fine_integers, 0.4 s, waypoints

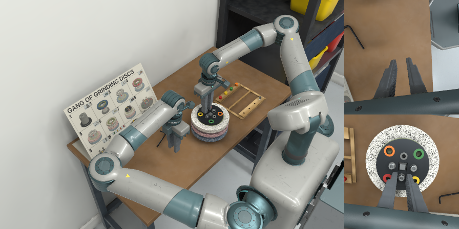R 527 -232 131, 0 0 -100, 12 99 0, 20. L 493 39 147, 0 0 -100, -100 7 0, 22. Base. Camera -75 694 1275, 45 -51 -73, -77 -64 -2
52708,-23235,13141,1912,31338,-28,1988,49325,3926,14657,21366,-23012,-1,2179,0,0,0

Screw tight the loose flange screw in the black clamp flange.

52728,-23258,13225,-13821,28204,4,1988,49375,3891,14758,21439,-22978,26,2179,-10,20,4
